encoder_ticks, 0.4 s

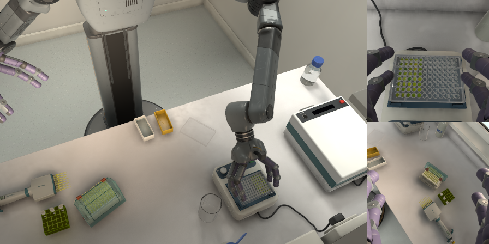R joints -24 36 62 128 -83 96 -148, 420 -387 386, 60 50 -63, 77 -58 27, 151, tips 22 -87 176, 22 87 176, -22 87 176, -22 -87 176. L joints 87 42 -106 77 -126 40 -33, 843 210 110, 69 0 -72, 0 -100 0, 107, tips 22 63 176, 22 -63 176, -22 -68 175, -22 68 175. Torso joints 786. Camera 1127 -255 1123, -50 28 -82, 41 91 6
1775,2455,2757,3509,1100,3142,367,151,22,-87,176,22,87,176,-22,87,176,-22,-87,176,3034,2529,845,2920,614,2502,1673,107,22,63,176,22,-63,176,-22,-68,175,-22,68,175,786

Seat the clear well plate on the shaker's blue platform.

1775,2454,2758,3509,1100,3142,367,151,22,-87,176,22,87,176,-22,87,176,-22,-87,176,3031,2528,845,2919,609,2502,1677,108,22,63,176,22,-64,175,-22,-19,171,-22,18,171,786
